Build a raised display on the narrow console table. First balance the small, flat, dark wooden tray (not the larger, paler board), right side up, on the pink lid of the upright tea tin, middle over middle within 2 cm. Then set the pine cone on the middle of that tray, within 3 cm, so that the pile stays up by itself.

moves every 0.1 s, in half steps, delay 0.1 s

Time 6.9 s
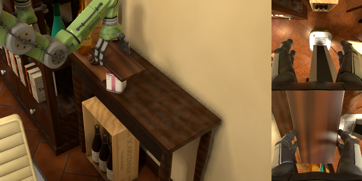C541 R484730567505600493421500439113t518435648i518564648m482564648r482435648e432692517 L401713566500600500560500420126t518574647i518426647m482426647r482574647e329676555

R497496496
hold
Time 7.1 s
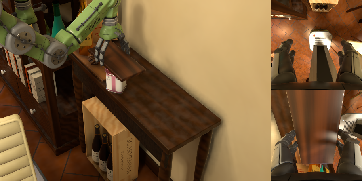C541 R484730567505600493421500439113t518435648i518564648m482564648r482435648e432692517 L401713566500600500560500420126t518574647i518426647m482426647r482574647e329676555

Rt500536500r500558495
hold
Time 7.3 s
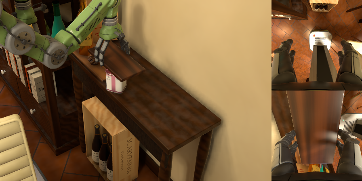C541 R484730567505600493421500439113t518435648i518564648m482564648r482435648e432692517 L401713566500600500560500420126t518574647i518426647m482426647r482574647e329676555

hold
R498500498
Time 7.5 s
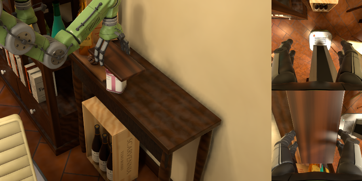C541 R484730567505600493421500439113t518435648i518564648m482564648r482436648e432692517 L401713566500600500560500420126t518574647i518426647m482426647r482574647e329676555

R498512498t500534501i500446496m500446496r500556496
R500524498
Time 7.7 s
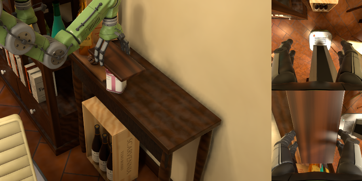C541 R484730567505600493421500439113t518435648i518564648m482564648r482436648e432692517 L401713566500600500560500420126t518574647i518426647m482426647r482574647e329676555

R500524498t500533501i500448497m500448497r500555496
R500516498t500524503i500460501m500460501r500542501
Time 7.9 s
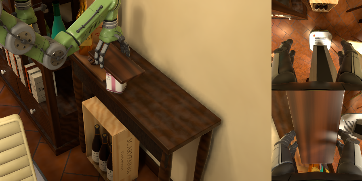C541 R484733567505600493421500439113t518435648i518564648m482564648r482435648e432693516 L401713566500600500560500420126t518574647i518426647m482426647r482574647e329676555

R500508498t500508502i500487503m500487503r500514503
R498504498t500499500i500501500m500501500r500499500
